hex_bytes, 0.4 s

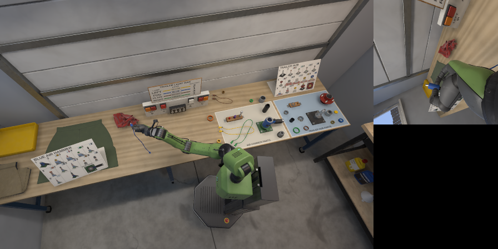R -377 1193 599, -98 -19 -4, -18 79 58, 3, tips 18 34 106, 19 58 108, 7 45 62, -10 44 55. Base. Camera 1600, 0 89 46, 100 0 0

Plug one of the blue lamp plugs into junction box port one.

7EA8267BE7EA7FD7E3FFF800800800800800800800800800800800800800800800
